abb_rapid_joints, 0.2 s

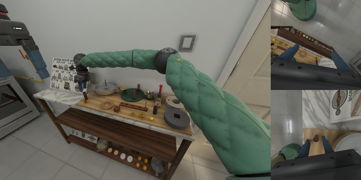R joints 106 -10 -97 72 -70 70 -10, 704 434 113, 0 26 -97, 100 0 0, 40. L joints 156 74 -108 135 136 -109 66, 376 346 354, 0 0 -100, 0 100 0, 110. Torso joints 444. Camera 150 12 447, 86 5 -51, 6 -100 1
T_ROB_R: MoveAbsJ [105.7,-10.1,-97.4,72.1,-69.9,70.2,-10.3], vmax, fine, tool0;
T_ROB_R: g_MoveTo 39.7;
T_ROB_L: MoveAbsJ [156.0,73.8,-107.5,134.6,135.9,-109.3,66.0], vmax, fine, tool0;
T_ROB_L: g_MoveTo 110.0;
Set_torso [443.5];

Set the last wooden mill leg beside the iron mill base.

T_ROB_R: MoveAbsJ [105.5,-10.1,-97.5,72.2,-70.1,70.0,-10.4], vmax, fine, tool0;
